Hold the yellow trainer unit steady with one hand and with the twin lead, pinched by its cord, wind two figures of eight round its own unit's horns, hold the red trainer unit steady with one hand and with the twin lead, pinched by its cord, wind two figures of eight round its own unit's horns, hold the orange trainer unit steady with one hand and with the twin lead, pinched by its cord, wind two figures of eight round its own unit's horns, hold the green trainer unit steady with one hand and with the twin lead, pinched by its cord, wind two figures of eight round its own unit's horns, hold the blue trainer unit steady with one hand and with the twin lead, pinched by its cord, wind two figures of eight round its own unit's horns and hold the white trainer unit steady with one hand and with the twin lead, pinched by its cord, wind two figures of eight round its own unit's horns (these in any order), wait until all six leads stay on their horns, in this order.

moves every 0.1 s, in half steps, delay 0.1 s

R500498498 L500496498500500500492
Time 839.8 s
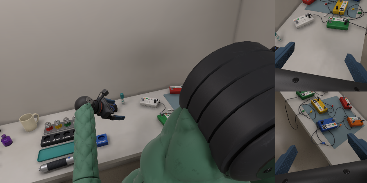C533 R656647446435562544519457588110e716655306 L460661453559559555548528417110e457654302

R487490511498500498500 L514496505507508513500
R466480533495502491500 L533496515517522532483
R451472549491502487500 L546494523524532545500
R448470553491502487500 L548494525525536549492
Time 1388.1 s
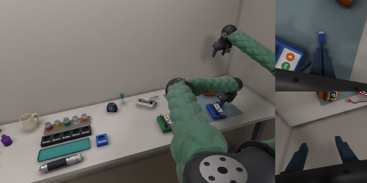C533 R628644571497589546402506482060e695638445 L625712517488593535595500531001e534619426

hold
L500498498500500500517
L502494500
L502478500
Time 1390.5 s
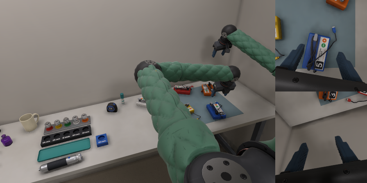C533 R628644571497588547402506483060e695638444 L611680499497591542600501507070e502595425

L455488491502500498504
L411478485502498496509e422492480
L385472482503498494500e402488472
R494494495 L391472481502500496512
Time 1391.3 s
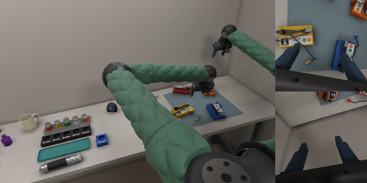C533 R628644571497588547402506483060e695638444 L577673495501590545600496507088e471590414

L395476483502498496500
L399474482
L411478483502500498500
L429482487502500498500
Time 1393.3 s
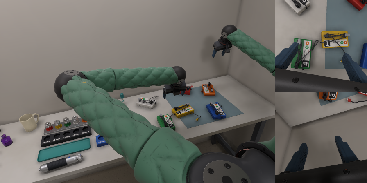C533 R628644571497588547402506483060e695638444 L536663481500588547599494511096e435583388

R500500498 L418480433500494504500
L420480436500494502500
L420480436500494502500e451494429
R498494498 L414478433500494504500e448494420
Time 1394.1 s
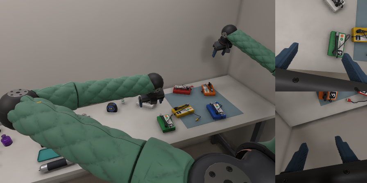C533 R628644571497588547402506483060e695638444 L501655454492587548598498519096e410579353

L426480440500494502500e468502416
L437482447502496504500
L448486457500496504500
L470490475
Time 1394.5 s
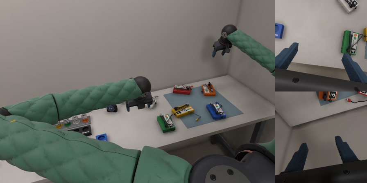C533 R628644571497588547402506483060e695638444 L486652442489587549597500523096e402579333

L491496491
hold
hold
hold
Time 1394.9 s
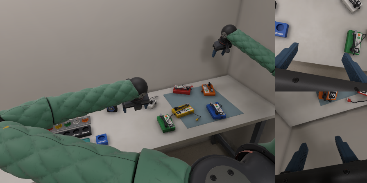C533 R628644571497588547402506483060e695638445 L483652440488587548597500523096e400580328

hold
hold
L504496498
R502498498
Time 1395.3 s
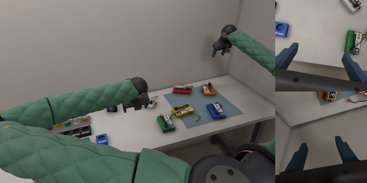C533 R628644571497588547402506483060e695638444 L483651440488587548597500523096e400580328

hold
hold
hold
hold
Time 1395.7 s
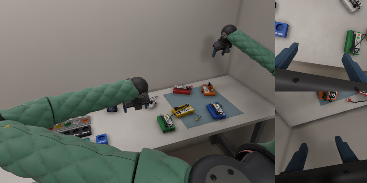C533 R628644571497588547402506483060e695638444 L484651440488587548597500523096e400580328

hold
hold
hold
hold
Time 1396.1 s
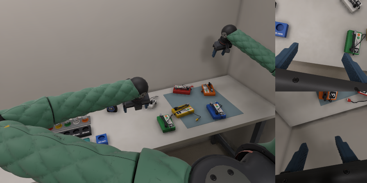C533 R628644571497588547402506483060e695638444 L484651440488587548597500523096e400580328

hold
hold
hold
hold
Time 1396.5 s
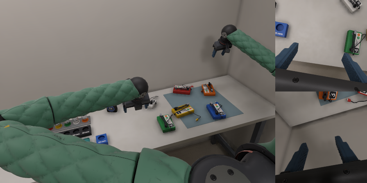C533 R628644571497588547402506483060e695638444 L484651440488587548597500523096e400580328

hold
hold
hold
hold
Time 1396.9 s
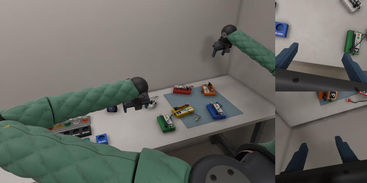C533 R628644571497588547402506483060e695638444 L484651440488587548597500523096e400580328

hold
hold
hold
hold
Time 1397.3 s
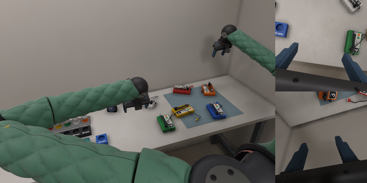C533 R628644571497588547402506483060e695638444 L484651440488587548597500523096e400580328

hold
hold
hold
hold
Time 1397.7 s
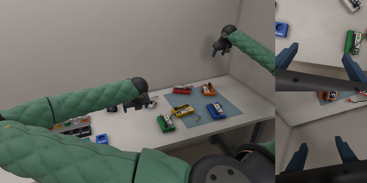C533 R628644571497588547402506483060e695638444 L484651440488587548597500523096e400580328

hold
hold
hold
hold
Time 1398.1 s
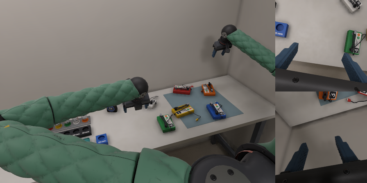C533 R628644571497588547402506483060e695638444 L484651440488587548597500523096e400580328

hold
hold
hold
hold
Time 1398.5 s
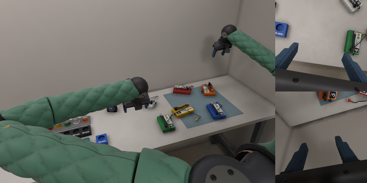C533 R628644571497588547402506483060e695638444 L484651440488587548597500523096e400580328

hold
hold
hold
hold
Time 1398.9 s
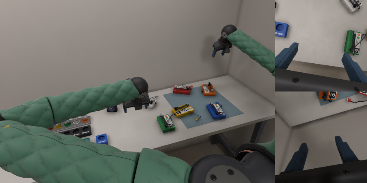C533 R628644571497588547402506483060e695638444 L484651440488587548597500523096e400580328

hold
hold
hold
hold
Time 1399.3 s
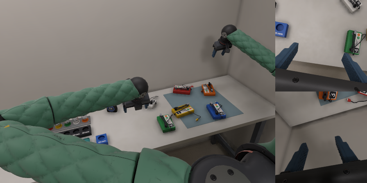C533 R628644571497588547402506483060e695638444 L484651440488587548597500523096e400580328

hold
hold
hold
hold
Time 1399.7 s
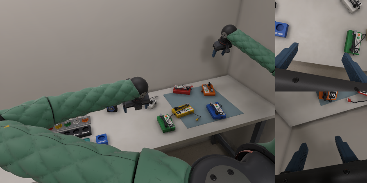C533 R628644571497588547402506483060e695638444 L484651440488587548597500523096e400580328

hold
hold
hold
hold
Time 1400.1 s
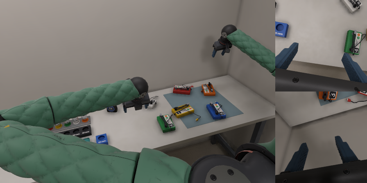C533 R628644571497588547402506483060e695638444 L484651440488587548597500523096e400580328

done
